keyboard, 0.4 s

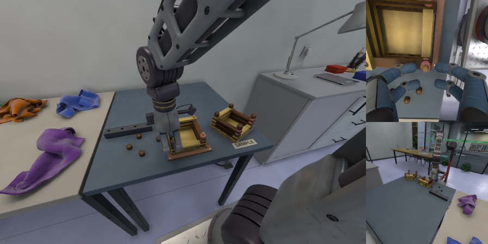R -48 320 277, 0 100 0, 33 0 -95, 32, tips 19 -26 130, 18 22 131, -18 22 130, -18 -22 130. Base. Head -20 39. Camera 375, 0 63 78, 100 0 0

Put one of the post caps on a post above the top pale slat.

> r35 x3 thumb 0 2 0
